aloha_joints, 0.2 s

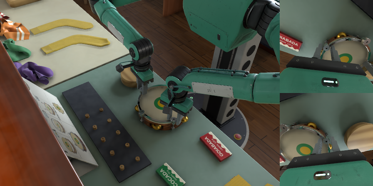R joints 82 21 -95 107 -100 85 -87, 488 -5 70, 0 1 -100, -9 -100 -1, 31. L joints 101 46 -118 119 87 -68 88, 486 205 72, 0 -1 -100, 28 -96 1, 31. Torso joints 591. Base. Camera 967 675 877, -40 -58 -71, -82 58 -1
[1.760, 0.811, -2.058, 2.083, 1.513, -1.192, 1.537, 0.28, 1.428, 0.364, -1.653, 1.874, -1.739, 1.478, -1.526, 0.28, 0.591, 0.000, 0.000, 0.000]

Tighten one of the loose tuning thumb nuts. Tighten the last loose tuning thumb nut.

[1.745, 0.814, -2.039, 2.083, 1.507, -1.208, 2.055, 0.28, 1.450, 0.365, -1.675, 1.877, -1.726, 1.454, -2.039, 0.28, 0.591, 0.000, 0.000, 0.000]
